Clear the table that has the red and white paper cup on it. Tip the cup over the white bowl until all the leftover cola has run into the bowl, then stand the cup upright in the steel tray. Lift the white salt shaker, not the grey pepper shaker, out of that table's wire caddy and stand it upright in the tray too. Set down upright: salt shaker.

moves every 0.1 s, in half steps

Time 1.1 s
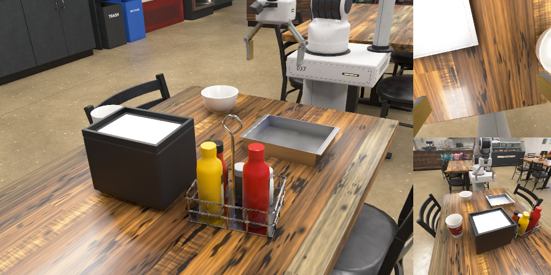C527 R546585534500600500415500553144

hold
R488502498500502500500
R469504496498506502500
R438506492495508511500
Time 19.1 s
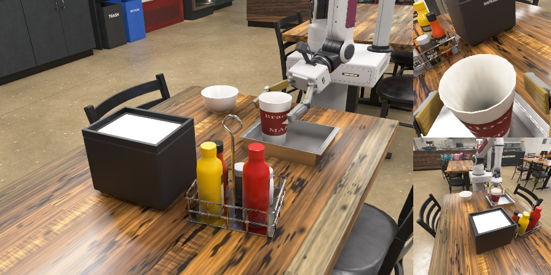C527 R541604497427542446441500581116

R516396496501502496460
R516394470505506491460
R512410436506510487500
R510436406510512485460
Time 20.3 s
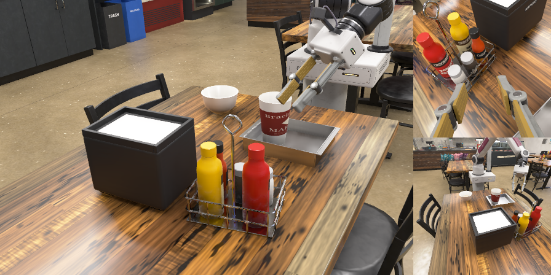C527 R545582452433567467457501590046

R501510413506508487500
R498516422506508487500
R495520426505506489500
R488528435505506489500
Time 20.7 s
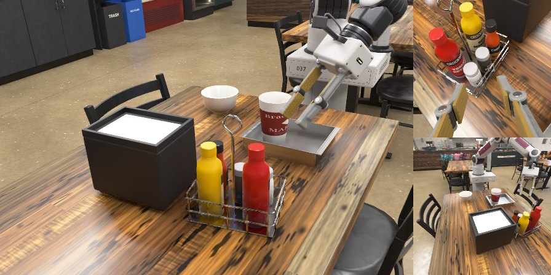C527 R544585438437574474462500592046

R481538442503504492500
R476544451503504494500
R473544465
R479536478500500498500
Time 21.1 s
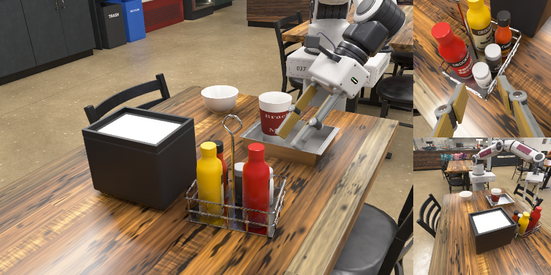C527 R540593430440577477464499593046

R487522492
hold
hold
hold
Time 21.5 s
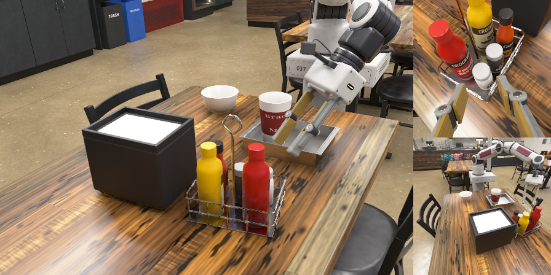C527 R539595429440577477464500593046

R491510495
R481524492
R466542488500498500500
R460550485
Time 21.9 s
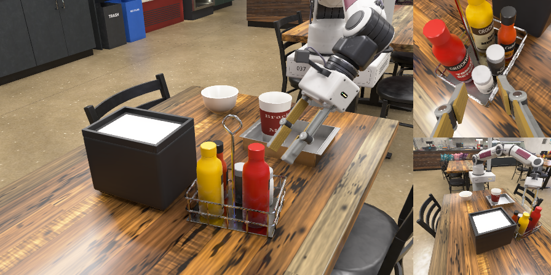C527 R535600428440577477463500593046

R462548485
R470542486
R474532489
R479526493
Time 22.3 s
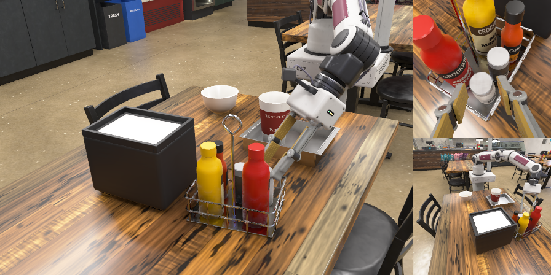C527 R529607425441577476463500593046

hold
R496506497
hold
R500500498500498500460
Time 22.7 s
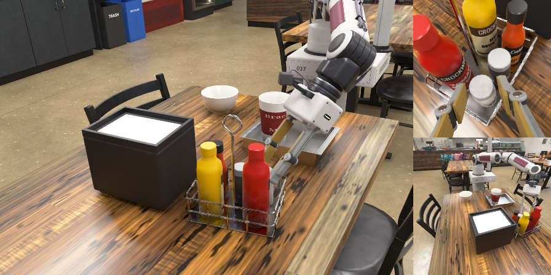C527 R528608425440577476463500593046

R500500500500498500460
R500500500500500500460
hold
R500500500500500500461
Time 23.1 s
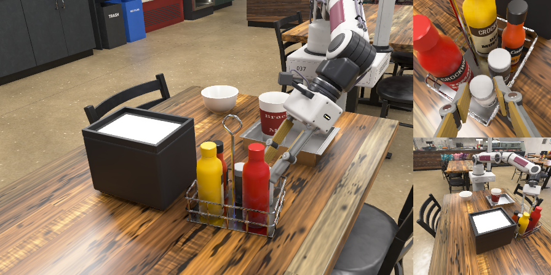C527 R528608425441577476463500593036

hold
R500502500
hold
hold
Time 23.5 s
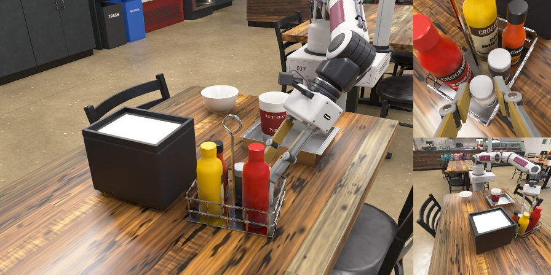C527 R528608425441577476462500593036

R500486500
R500466500
R500438498
R500420500
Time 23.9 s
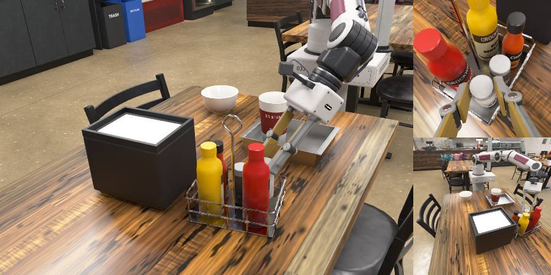C527 R528602425441577476462500593036

R500410502
R502408504
R508422513
R515436522
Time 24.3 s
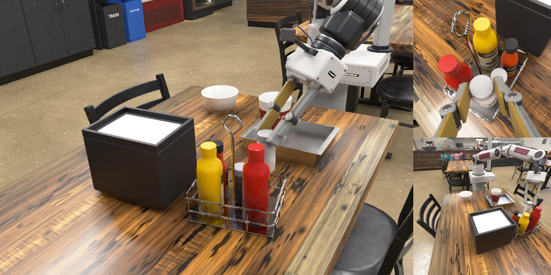C527 R529586426441577476462500593036

R523458535500502500500
R528476545500504500500
R533490554500506500500
R538500564502506500500
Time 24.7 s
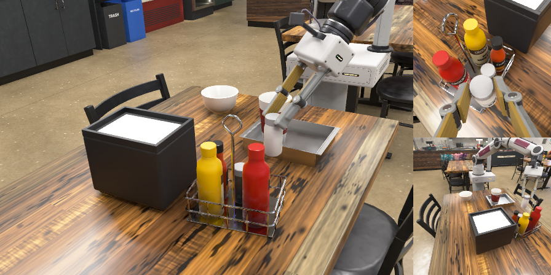C527 R534582434440576476464500593036

R543508571502508500500
R548514581502508500500
R556516592500510498500
R561518603502512498500
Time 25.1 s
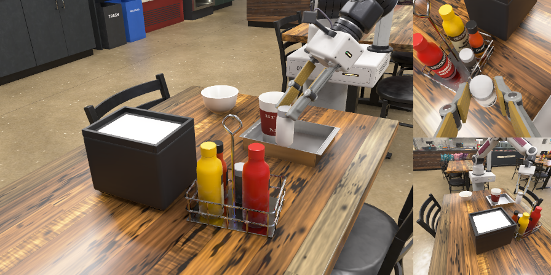C527 R543584449439576479469501595036

R566522611502512498500
R569524612502514500500
R569524614502514500500
R568528610502514500500
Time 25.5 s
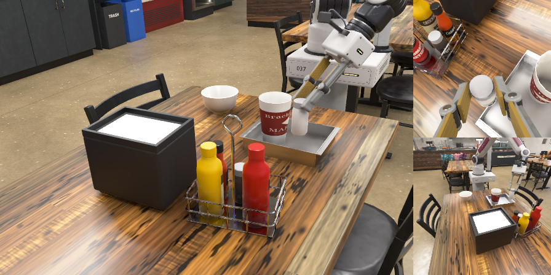C527 R556589469437576484476501597036

R564534605
R553542588502508498500
R536544562
R520540534
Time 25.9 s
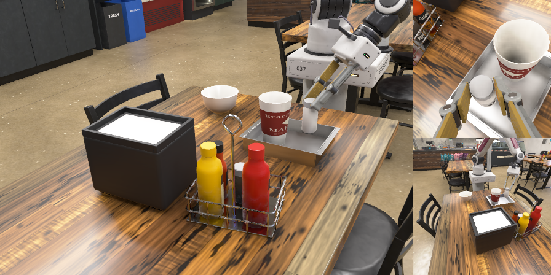C527 R565596484437576486480501598036

R510524515502502500500
R504510503
hold
hold
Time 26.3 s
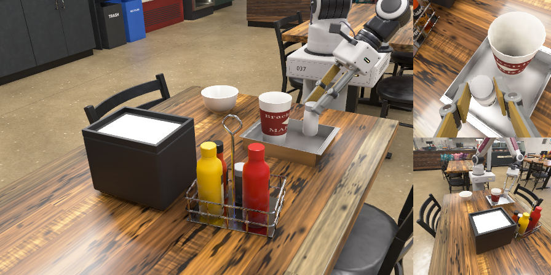C527 R566598485437577487480500598036

hold
R500516500
R500534500
R500548500
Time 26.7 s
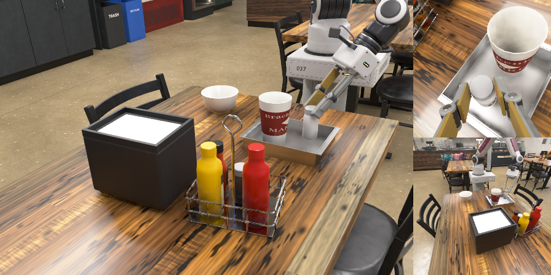C527 R566602485437577488481500598036

R500548500
R500540500
R500530500
R500518500
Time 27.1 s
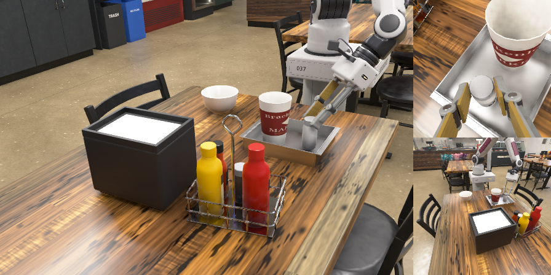C527 R566609485437577487481500598036

hold
hold
R500502502500500500524
hold
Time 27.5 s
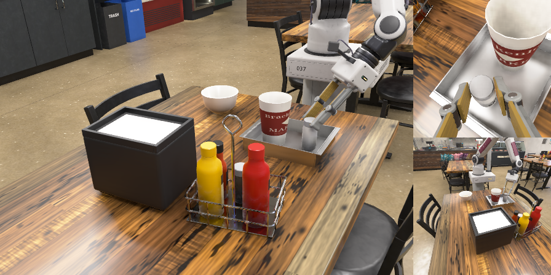C527 R566609485437576487480500598036

hold
R500502500
hold
hold
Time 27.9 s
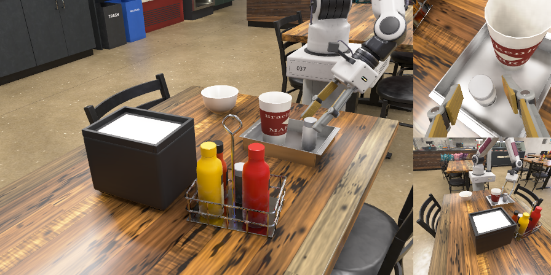C527 R566609485437576487480500598060

R502496500
R506482501
R514462502
R525430505
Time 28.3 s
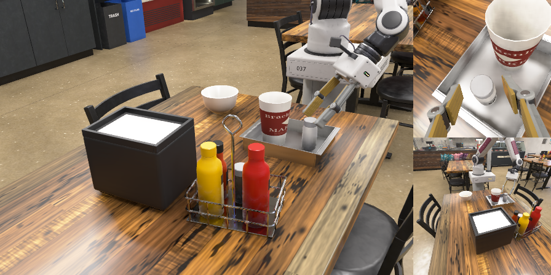C527 R567605485437576487480500598061

R533406506
R533392506
R529394506
R521414505
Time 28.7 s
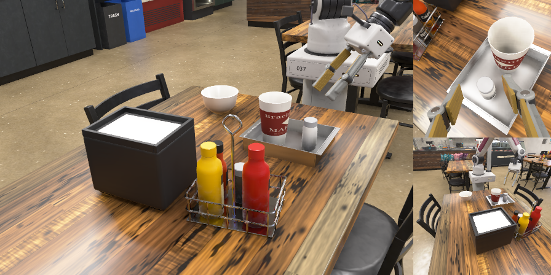C527 R573586486437576487480500598061

R515440504
R508468501
hold
hold
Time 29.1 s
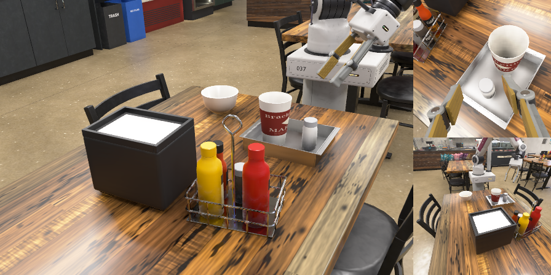C527 R574580486437576487480500598060

hold
hold
hold
hold
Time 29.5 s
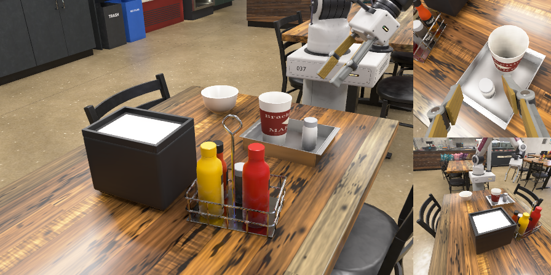C527 R574580486437576487480500598060

hold
hold
hold
hold
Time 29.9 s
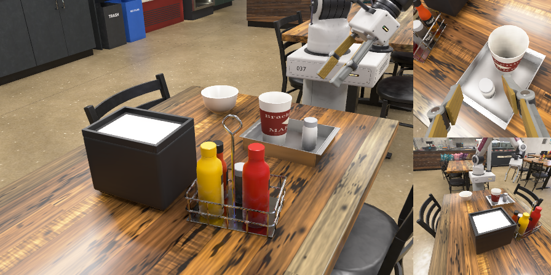C527 R574580486437576487480500598060

hold
hold
hold
hold
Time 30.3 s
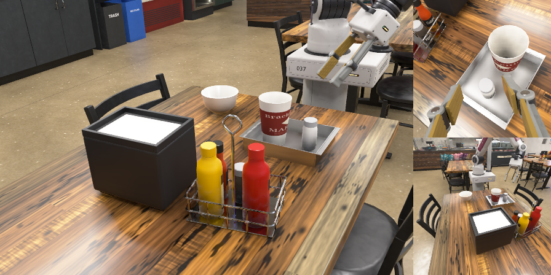C527 R574580486437576487480500598060

done
